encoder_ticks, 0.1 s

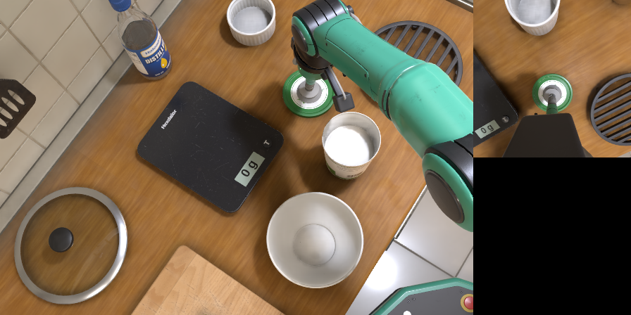R joints 72 92 -6 37 0 51 0, 260 -598 6, 4 -11 -99, -95 -32 -1, 0. Torso joints 913. Camera 354 -177 965, 6 -32 -95, -98 18 -12
2862,3095,1975,2471,2052,2623,2045,0,913

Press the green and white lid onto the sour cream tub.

2863,3097,1974,2468,2052,2624,2044,0,913
